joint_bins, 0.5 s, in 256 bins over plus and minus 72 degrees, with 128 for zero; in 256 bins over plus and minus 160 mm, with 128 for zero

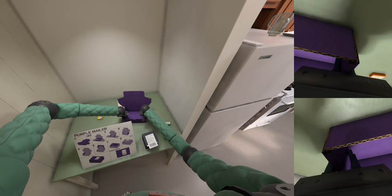R joints 26 9 -37 79 9 -76 39, 839 -42 32, 38 -1 -93, 6 100 1, 34. L joints 71 33 -115 81 45 -42 75, 854 191 24, 42 -3 -91, 6 100 -1, 9. Torso joints 927. Base. Head -5 41. Camera 150 -4 914, 74 -6 -67, -8 -100 0

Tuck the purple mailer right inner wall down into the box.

127 129 127 129 125 131 129 0 128 128 128 128 128 128 128 11 128 128 128 128 128 128
